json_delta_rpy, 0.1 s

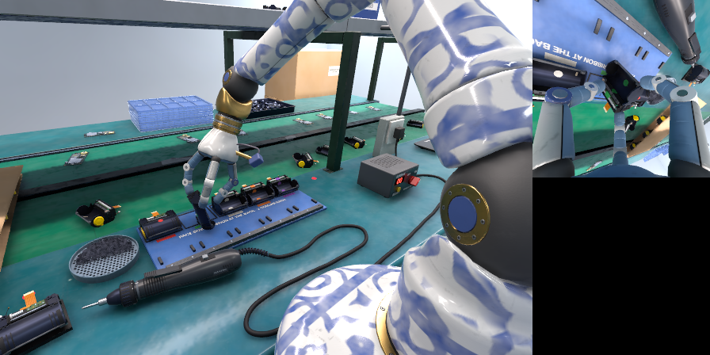R 542 42 83, -3 42 -91, 9 91 41, 60, tips 0 -34 146, 36 18 147, -36 17 146. Base. Camera 41 283 399, 69 -57 -44, -63 -78 3

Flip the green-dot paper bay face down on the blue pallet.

{"arm": {"position": {"x": -6.6, "y": -2.1, "z": -2.6}, "rotation": {"roll": 4.0, "pitch": 0.1, "yaw": -0.3}, "grip": 0.32}}
